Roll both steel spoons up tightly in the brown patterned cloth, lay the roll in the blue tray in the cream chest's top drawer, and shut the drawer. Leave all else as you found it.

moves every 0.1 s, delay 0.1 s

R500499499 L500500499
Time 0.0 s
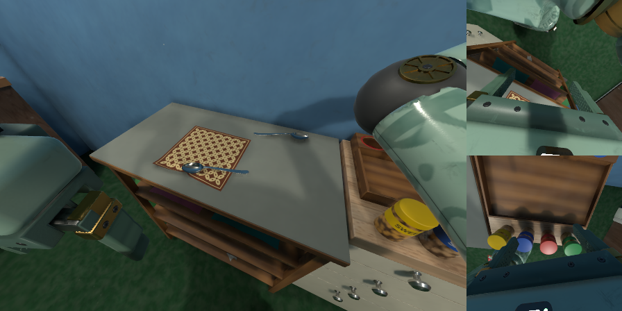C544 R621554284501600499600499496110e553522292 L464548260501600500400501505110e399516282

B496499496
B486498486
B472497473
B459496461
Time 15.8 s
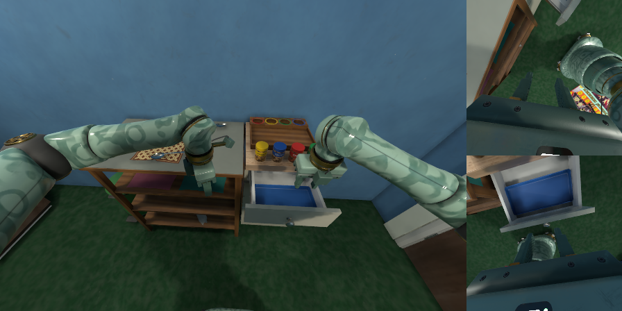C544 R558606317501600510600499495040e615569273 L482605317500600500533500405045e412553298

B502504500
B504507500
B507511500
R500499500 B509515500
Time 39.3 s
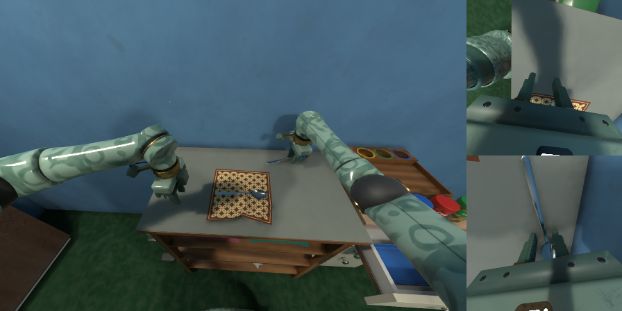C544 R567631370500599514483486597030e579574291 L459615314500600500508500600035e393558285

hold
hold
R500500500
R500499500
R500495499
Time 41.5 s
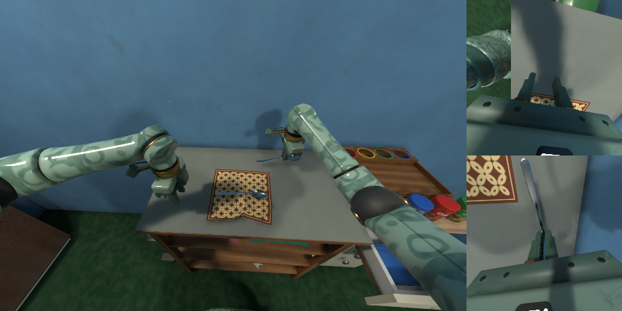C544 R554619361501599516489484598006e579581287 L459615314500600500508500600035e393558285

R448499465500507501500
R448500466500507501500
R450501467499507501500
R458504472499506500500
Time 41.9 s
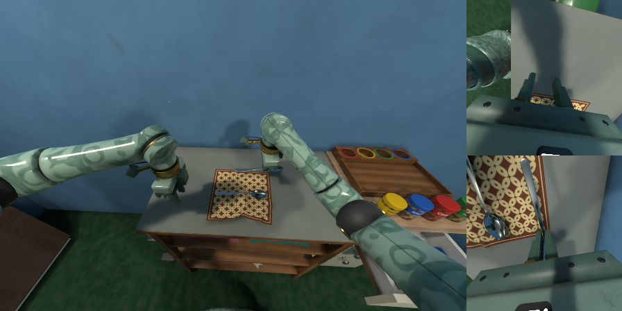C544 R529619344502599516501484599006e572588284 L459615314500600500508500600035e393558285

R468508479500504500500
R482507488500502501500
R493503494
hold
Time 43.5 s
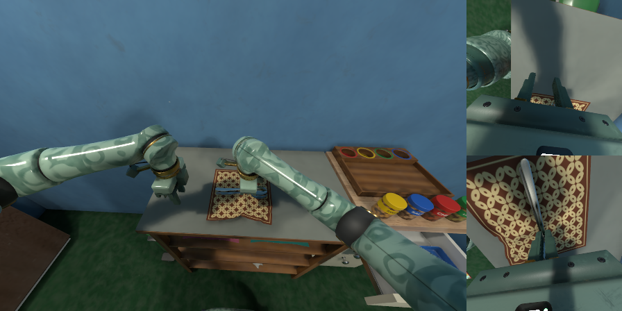C544 R514624324503599515507485599006e572591281 L459615314500600500508500600035e393558285

R500504499
hold
hold
R500500500
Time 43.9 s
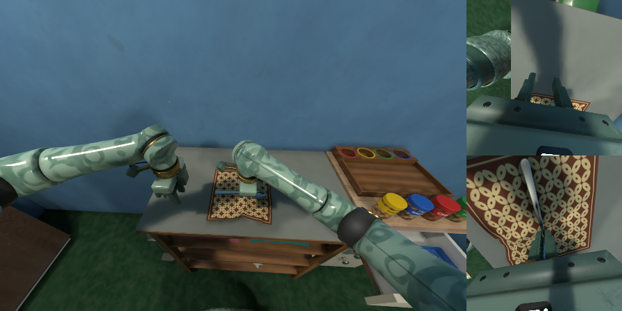C544 R514626323503599515507485599006e573591281 L459615314500600500508500600035e393558285

hold
hold
R500500499500500500510
R500500499500500500507
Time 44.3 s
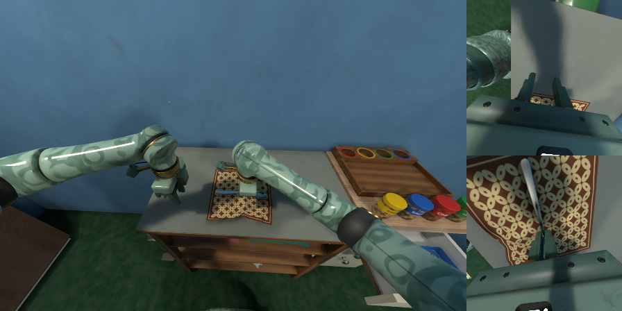C544 R514626324503599515507485599006e573591281 L459615314500600500508500600035e393558285

hold
R501499500
R501497500
R501486498
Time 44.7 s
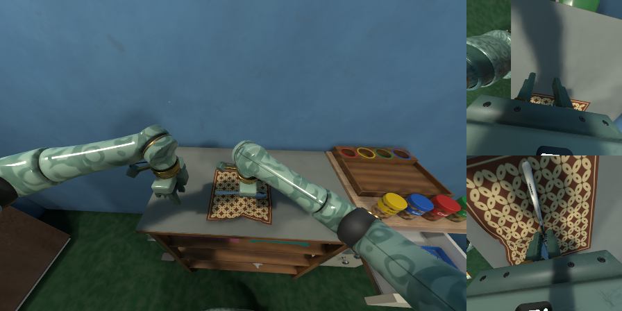C544 R514626323503599515507485599013e573591281 L459615314500600500508500600035e393558285

R503475494500500500507 L503500499500500500497
R512481481497500501500e524482508 L521504491
R522497466494500502506e540483501 L542510483500500500497
R530507455492501502500 L553512479
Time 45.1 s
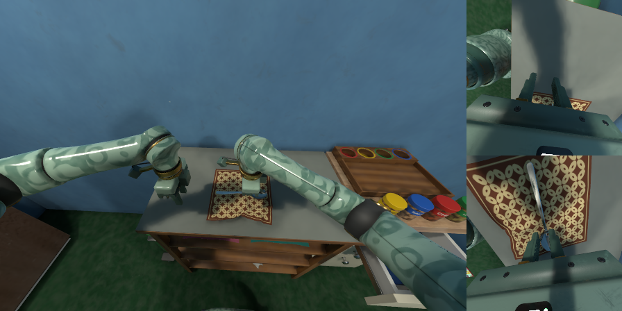C544 R517619320503599513507487599020e579586284 L463616312501600500508500600032e396559286

R532511452491501502500 L552513478500500501500
R524516463492500501500 L538515483
R514519477495500500500 L522518490
R506514489497500500500 L510514496
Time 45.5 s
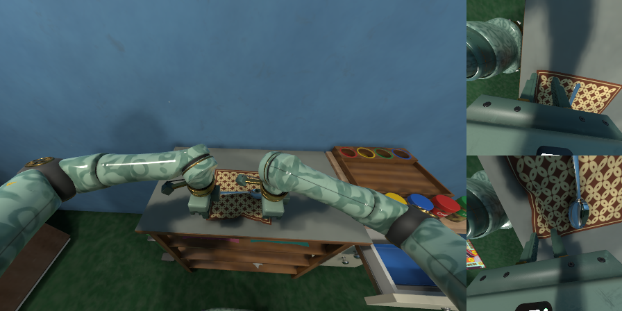C544 R528624302500600503508497600026e595585278 L484622304499600500508500600029e412566294

R503507495499500500503 L504507499
hold
L500500499
hold
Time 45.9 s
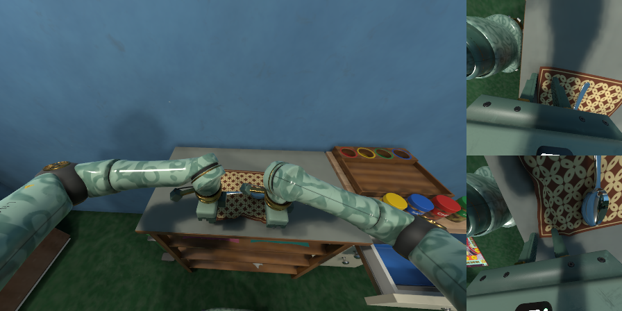C544 R530628299500600501508499600029e597587275 L487626303500600500508500600029e415569294

hold
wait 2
R496501500 L502501499
R490504501 L505505496
R488508501 L505508495501500500500
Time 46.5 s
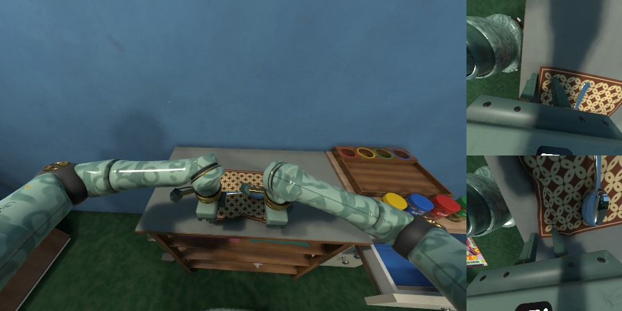C544 R530628299500600500508500600029e596588275 L487626303500600500508500600029e415569294

R493511500501500500500 L503511498502500500500
R498510500502500500500 L501511499
R500508500 L500507500501500500500
R500506500 L500505500
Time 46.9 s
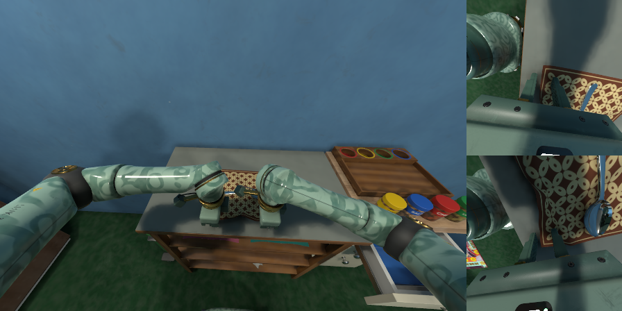C544 R526631300500600502508498600029e593590276 L489630302500600502508498600029e416572294

R500504500 L500504500
R500503500 L500503500
R500502500 L500502500
hold
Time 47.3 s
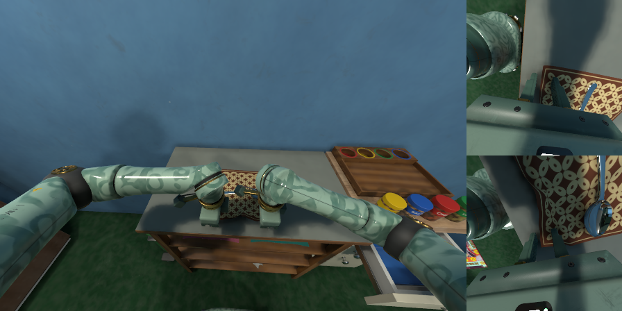C544 R526630300500600501508499600029e593589276 L489630302500600503508497600029e416572294

R500501500
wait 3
R500502500500500500500 L500501499
R500502500499500500500
L500502500
hold
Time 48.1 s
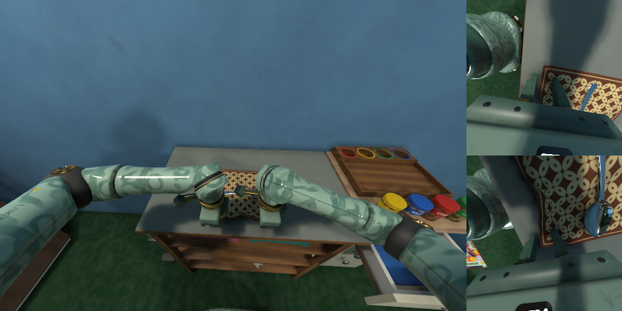C544 R526630300500600501508499600029e593589276 L489630302500600502508498600029e416572294

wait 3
L500502499
R500502500499500500500
hold
R500501499
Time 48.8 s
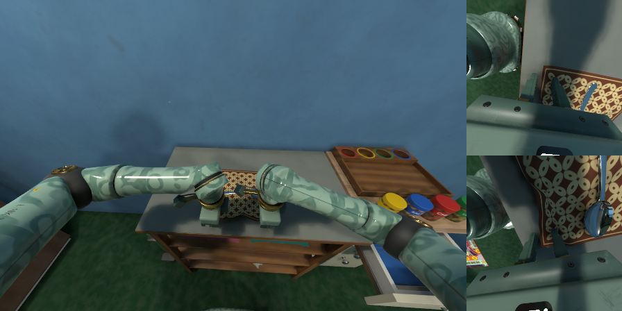C544 R526631300500600500508500600029e593589276 L489630302500600503508497600029e416572294

hold
R500502500
hold
hold
R500502500500500500494 L500502500499500500493
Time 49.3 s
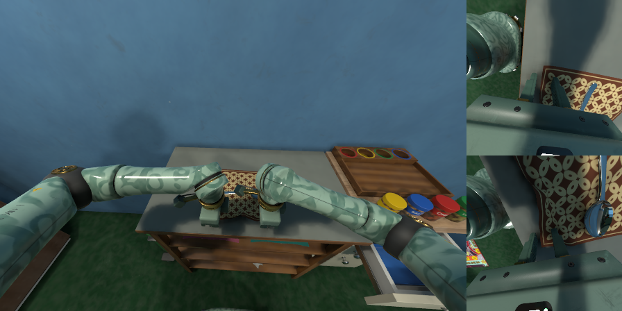C544 R526631300500600500508500600029e593589276 L489630302500600503508497600029e416572294

R500502502 L500502502
R501502503500500500492 L501502503499500500490
R501502503 L500502503
R500502503500501500494 L500502502500500500493
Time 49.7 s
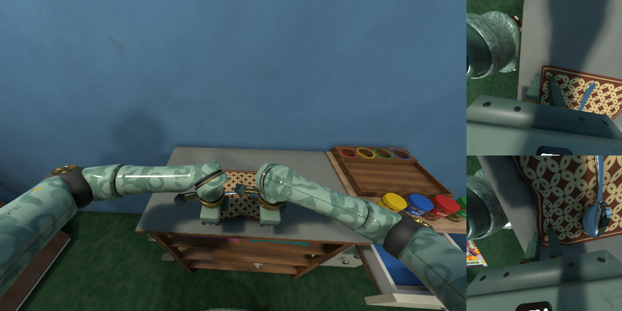C544 R527631301500600500507500600017e593589276 L489630303500600502508498600017e417572294

R501502504 L501502504
R501502504500500500495 L501502503500500500495
R501502506500500500495 L501502506500501499495
R500502505 L500502505
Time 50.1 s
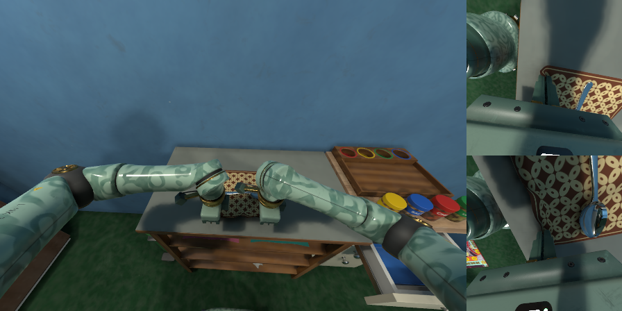C544 R527631302500600500508500600002e593589276 L489630304500600502508498600002e417572294

R500502504 L500502504500500500500
R501502503500500500500
R501502502
hold
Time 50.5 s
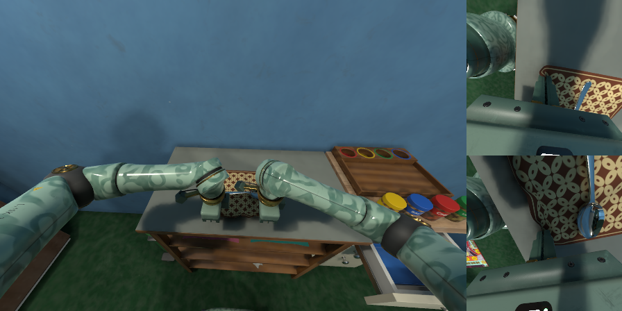C544 R527631303500600500508500600002e593589277 L489630305500600502509498600002e417572295

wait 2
R502493504 L500492505
R503484507 L500482509
R504477509 L500475511
R504477511 L500473514
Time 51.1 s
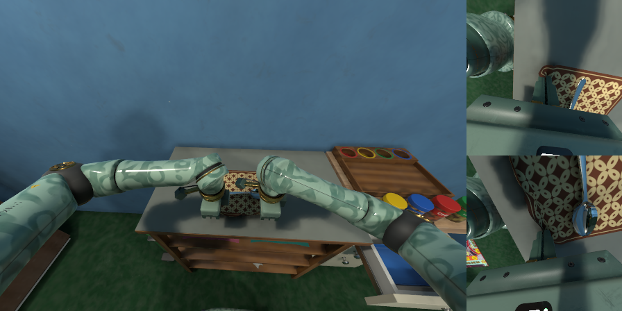C545 R527627304500600500508500600002e593586278 L489626306500600502509498600002e417569295

R505478517 L501474521
R506481522 L502479527
R506487526e496493507 L502485531
R505492528e492499505 L503491533
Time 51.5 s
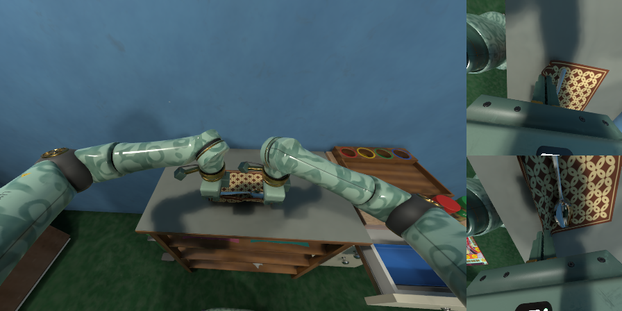C544 R529618312500600500508500600002e594578283 L489616316500600502508498600002e418562298

R504499527 L503500533500500499500
R503505526 L503508531
R502511521 L502515525
R502513516 L501519519
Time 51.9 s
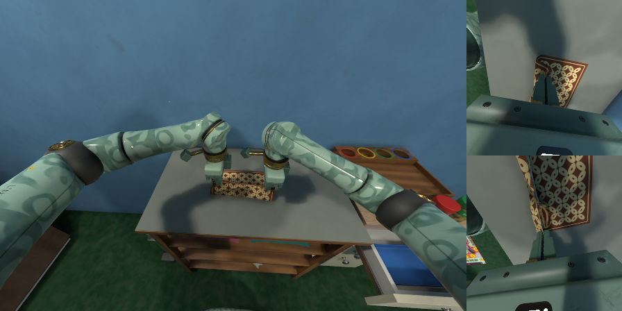C544 R531617324500600499508501600002e590578285 L490615330500600501508499600002e423560300

R501514511 L501521514
R501514507 L501520509
R500512504 L500516504
R500510502 L500513501
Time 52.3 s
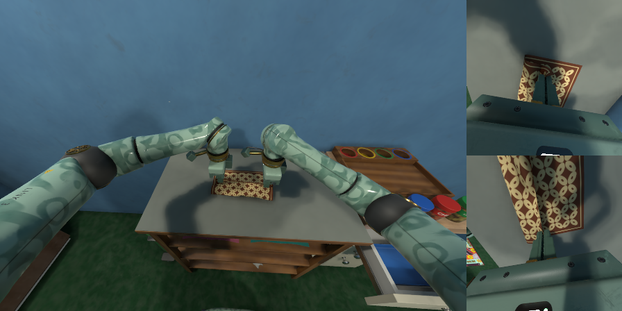C544 R532623329500600499508501600002e586582284 L491624337500600502509498600002e428563300

L500507500
R500501500500500500511 L500502500500500500511
R500499501 L500499502
R500498503 L501497504
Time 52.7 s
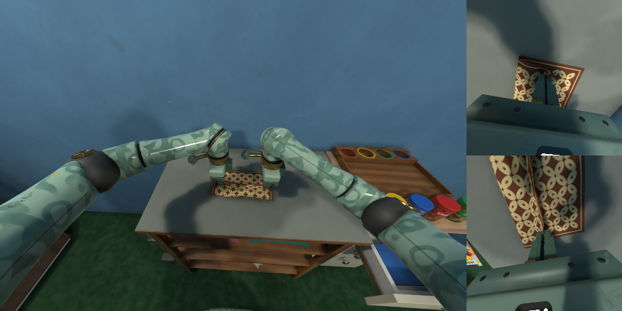C544 R531626330500600500508500600013e585584283 L491628337500600502509498600012e428565300

R501494505 L501493505
R501490508500500500507 L501490508500500500507
R502492519e489495507 L501491518
R503497530500500500506e481496508 L501494528500500500507
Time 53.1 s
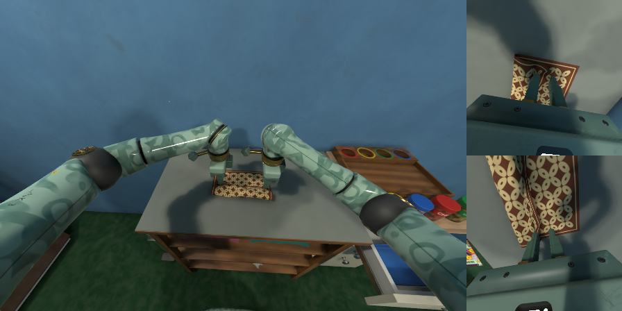C544 R532624333500600499508501600020e584582285 L491625340500600501509499600020e430564301

R504499535 L501496533499500499500
R504500533 L501497531
R503505524 L500503522
R502510514 L500508513
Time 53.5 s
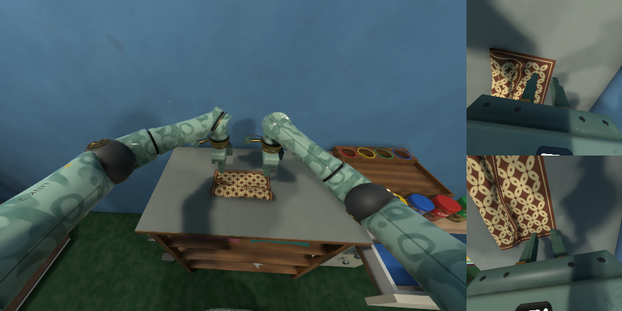C544 R533624346499600499508501600026e576578289 L491623353501600500508500600027e439560302

R501507506 L500507505
R500502502501500500503 L500502501500500500500
R500499500501500500500
hold
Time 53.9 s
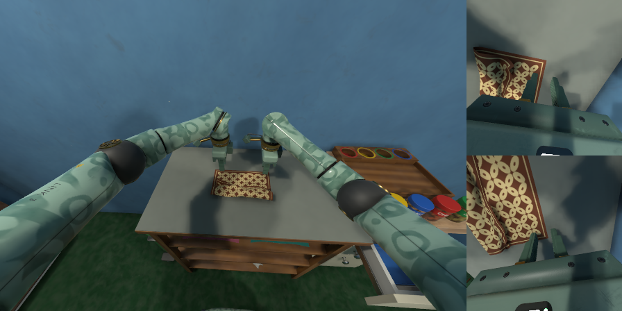C544 R534627350500600499508501600029e573577290 L491626357500600500509500600027e444561302

hold
hold
R499502499 L498502497
R497507499 L495507494
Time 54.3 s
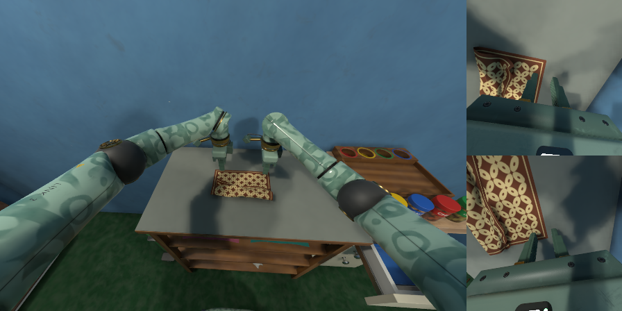C544 R534627350500600500508500600029e573578290 L491626357500600500509500600027e444561302

R496511498499500500500 L495511494
R498513498496500500500 L497513496499500500500
R500512498496500500500 L499511498498500501500
R500507499 L500507499
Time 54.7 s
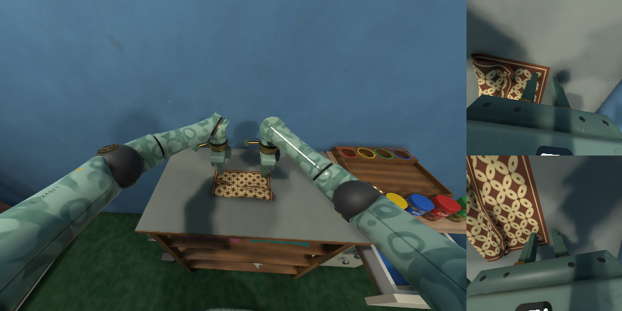C544 R533631350499600496508504600029e570578290 L489630355500600499508501600027e441563302

L500506499
R500505500 L500505499
R501504499 L500504499
R501503499 L500503499
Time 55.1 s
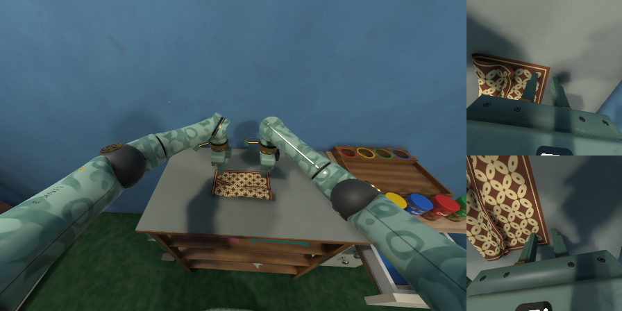C544 R532631350499600496508504600029e569578291 L489630355499600499509501600027e443563302

hold
R500502499 L500502499
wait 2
R500502498500500500494 L500502498500500499496
R500502496 L500502495
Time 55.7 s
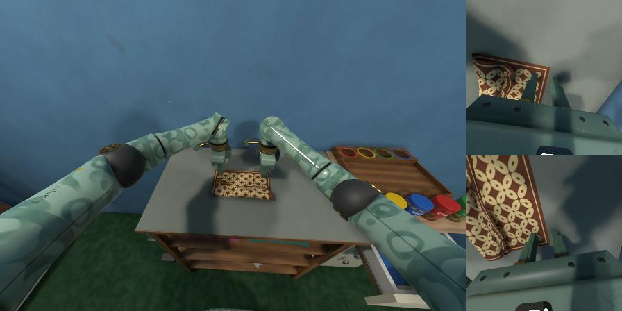C544 R532631350500600496508504600029e570578290 L489630355500600498509502600027e442563302

R500502494500500500491 L500502494500500500494
R500502495 L500502494
R500502496500500500493 L500503496499499500494
R500503495 L500503495
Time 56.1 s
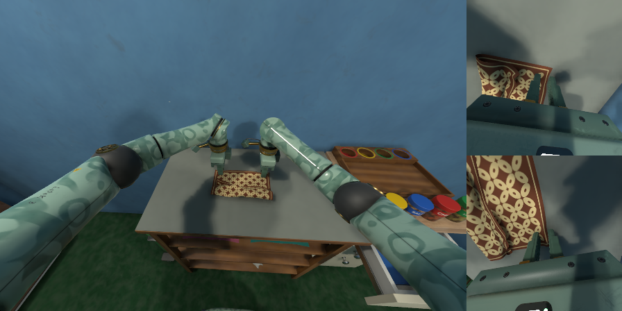C544 R532631349499600496508504600017e571579290 L489630353500600499509501600016e440564302

R500503496500500500495 L500502496500500500495
R500503494499500500495 L500502493500500500495
R500503495 L500503495
hold
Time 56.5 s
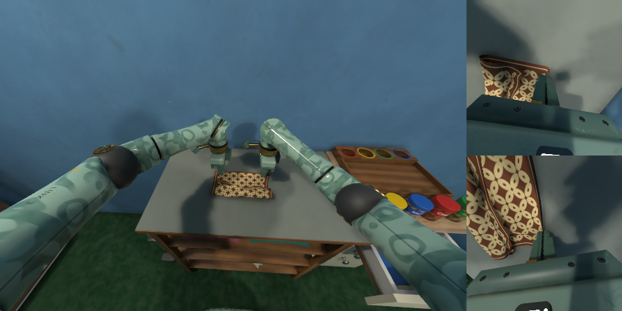C544 R532631347499600496508504600002e572580289 L489630352500600499508501600002e439564302

hold
hold
R500493495 L500493494
R499484492 L500483491
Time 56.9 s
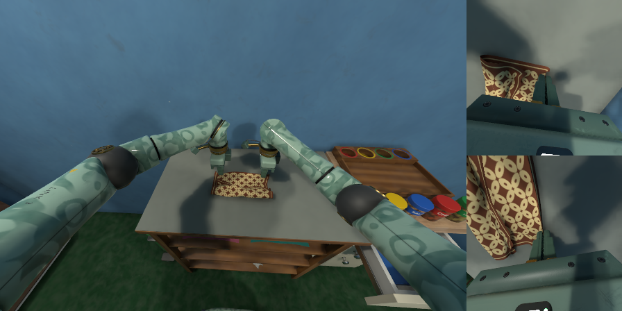C544 R532631347499600496508504600002e572580289 L489630351500600499508501600002e438564301

R498475489 L500474488
R498474484 L499472484
R498476478500500500500 L498475478
R498480473 L498479473
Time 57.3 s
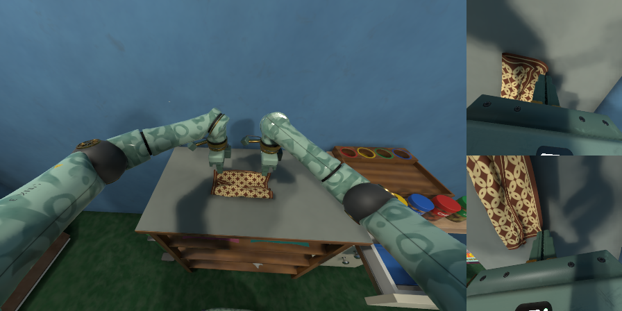C544 R532623343499600495508505600002e577579289 L489622347500600499508501600002e432560302

R497486469 L497485468
R497493467 L496493466499501501500
R497501467 L496501466
R497507469 L497508468
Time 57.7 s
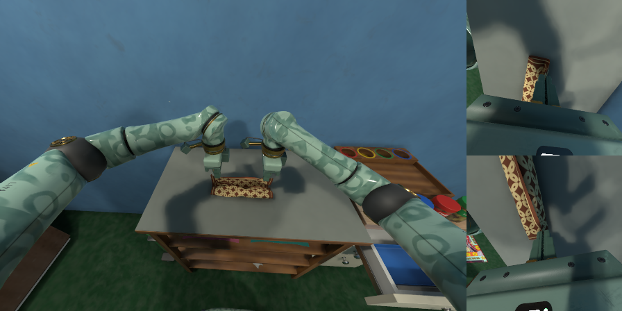C544 R530616329499600496508504600002e586577287 L488614333500600499508501600002e423558301

R497512473e508512490 L498514473
R498515478 L498517478
R499517485 L498519485
R499516490500500500500 L499518490
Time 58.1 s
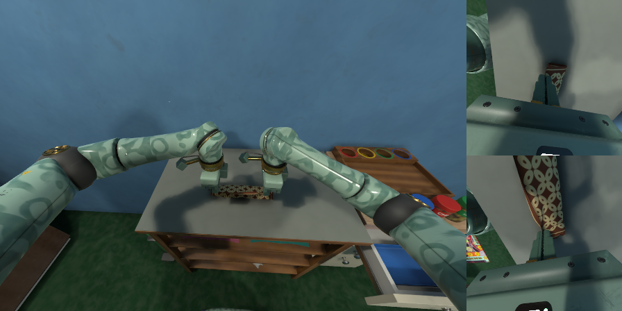C544 R529620318499600495508505600002e590581283 L487620321500600498509502600002e419562298

R499514494 L500516494
R500511497 L500512497
R500506499 L500506499
R500502499500500500511 L500502499500500500511
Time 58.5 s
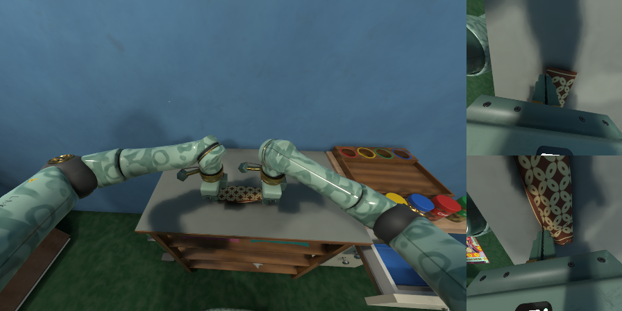C544 R529626315499600496508504600002e590585280 L487626318500600498509502600002e418567297

R500500498 L500500498
R500498496 L499498496500500500507
R500494494 L499493494
R498488493500500500511 L498487493
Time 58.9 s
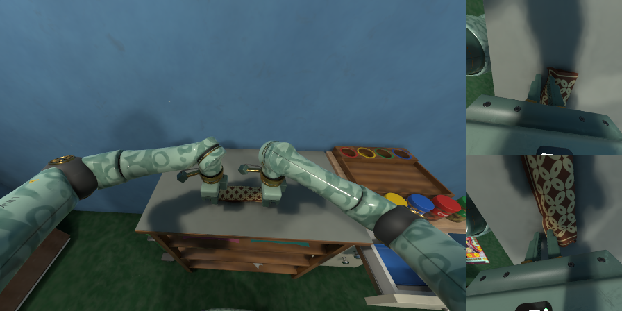C544 R529627314499600495508505600013e590586280 L487627318500600498509502600013e418567296

R495480497 L492478495
R491475504501500500536 L483471498500500500507
R481484513e481491513 L469476501
R473497520502499500540 L457486502501500500505
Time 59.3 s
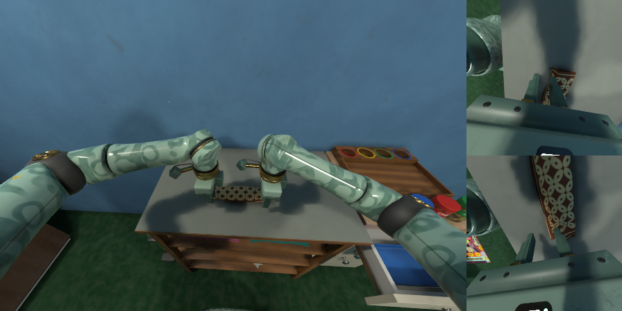C544 R527619313500600496508504600053e591580284 L483618316500600498509502600020e413562296

R470504522503499500536 L451491503
R473504520 L451491503500500500504
R482502514502500500500 L453491502500500500500
R492501506 L458492502
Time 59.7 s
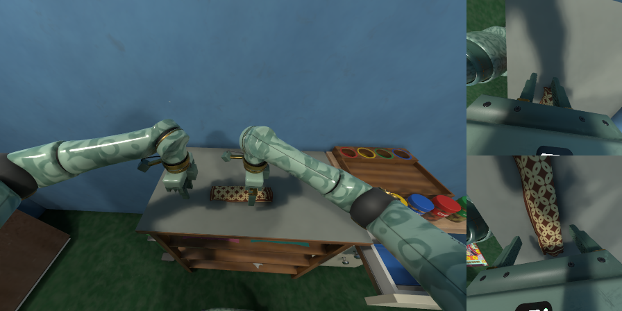C544 R515620322500600499507502600096e577580288 L463613317501600499509501600029e397557288

R498500502 L473495501
R500500500 L489498500
L497499500
hold
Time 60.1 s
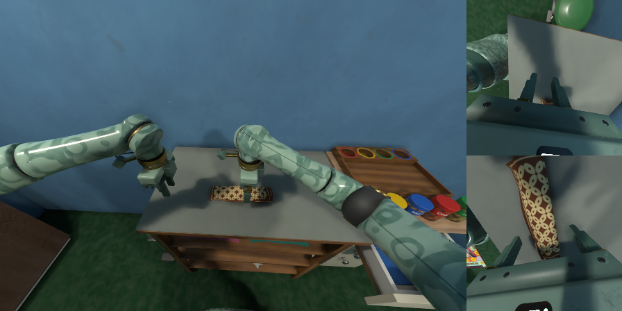C544 R513620324500600500507500600096e574580288 L451611318501600500509500600029e388554281

hold
hold
R500509499
R500518498e496515491 L501500500501500500500
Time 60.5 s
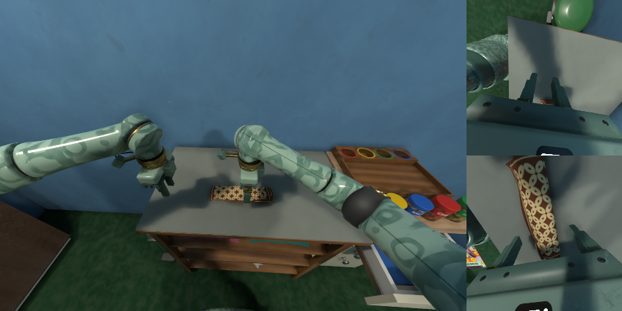C544 R513620324500600500507500600096e574581288 L450611318500600499509501600029e388554281

R500521498
R500519499500500500496
R501514500
R500507500500500500468
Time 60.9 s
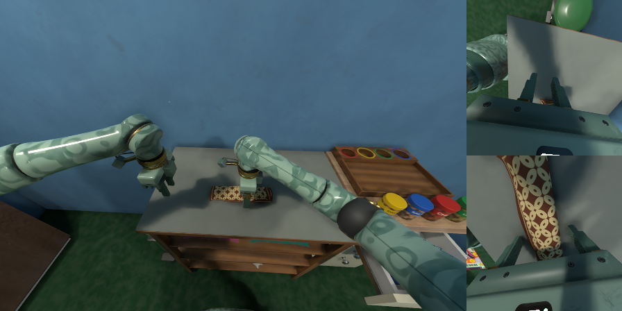C544 R513629323500600499507501600092e573587285 L451611318500600500509500600029e388554281

hold
hold
hold
R501500500501500500490
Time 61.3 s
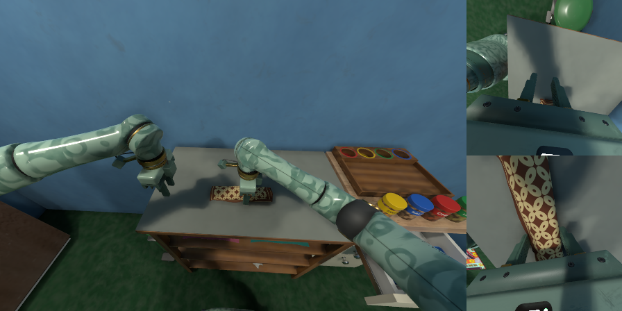C544 R513630323500600500507500600060e573587284 L451611318500600500509500600029e388554281

R501500500501500500490
R500499499500500500490 L500499499
R500499499500500500490
R500500500500500500490
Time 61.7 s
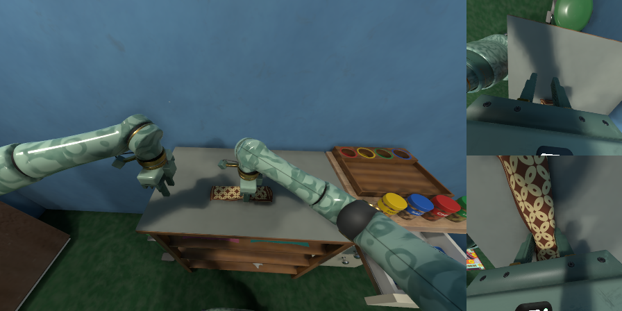C544 R513630323500600500507500600040e573588284 L450611318500600500509500600029e388554281

hold
hold
R500499499
R500499499500500500490
R500499499500500500490
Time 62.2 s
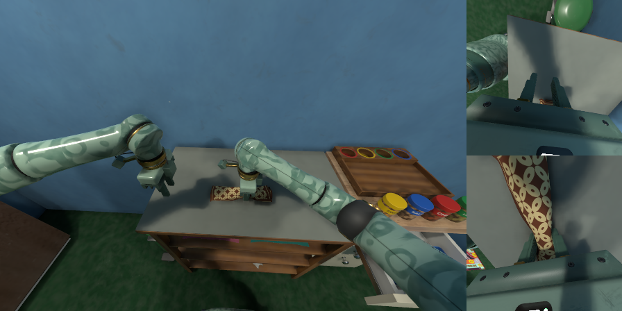C544 R513630323500600500507500600030e573588284 L450611318500600500509500600029e388554281

R500500500500500500490
R500500500500500500490
R500499499500500500494
R500499499500500500495
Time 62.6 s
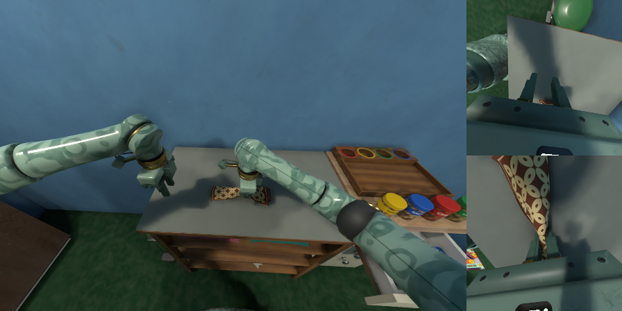C544 R513630324500600500507500600010e573588284 L450611318500600500509500600029e388554281

hold
hold
hold
R502487499
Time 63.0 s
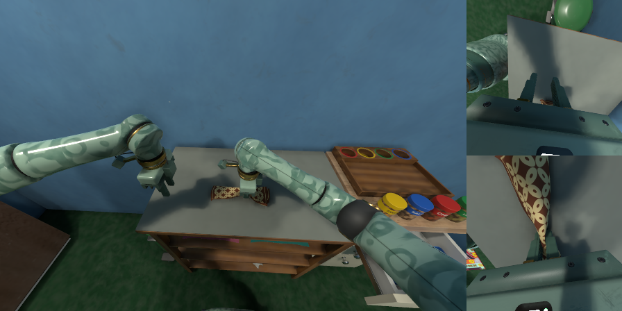C544 R513630323500600500507500600009e573588284 L450611318500600500509500600029e388554281

R506475496
R521474490
R535479483
R546484478e548492489
